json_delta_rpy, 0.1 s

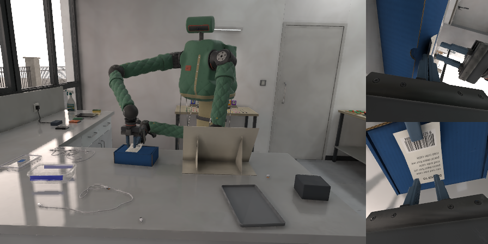R 791 47 109, 0 0 -100, -53 85 0, 30. L 715 1 90, 79 50 -34, 29 18 94, 0. Base. Camera 1652 1192 590, -74 -63 -23, -65 76 2

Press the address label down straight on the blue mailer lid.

{"right": {"position": {"x": 0.5, "y": 0.1, "z": -8.3}}}
